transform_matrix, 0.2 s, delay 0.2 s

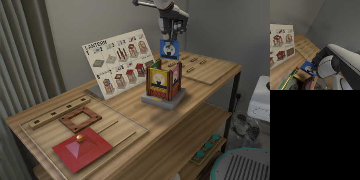R 570 160 279, 2 -10 -99, 4 -99 10, 0, tips 22 57 176, 34 77 178, 9 77 178, -15 61 79, -31 59 72. Base. Camera 130 1059 585, 51 -70 -49, -82 -56 -6
matrix: 0.999 0.045 0.023 0.570 0.047 -0.994 -0.100 0.160 0.018 0.101 -0.995 0.279; gripper: 0.000; thumb: 0.022 0.057 0.176; index: 0.034 0.077 0.178; middle: 0.009 0.077 0.178; ring: -0.015 0.061 0.079; little: -0.031 0.059 0.072
base: 0.000 0.000 0.000

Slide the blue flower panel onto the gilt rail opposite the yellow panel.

matrix: 0.999 0.044 0.030 0.570 0.047 -0.994 -0.100 0.161 0.025 0.101 -0.995 0.269; thumb: 0.024 0.074 0.170; index: 0.032 0.067 0.174; middle: 0.008 0.068 0.174; little: -0.030 0.059 0.072
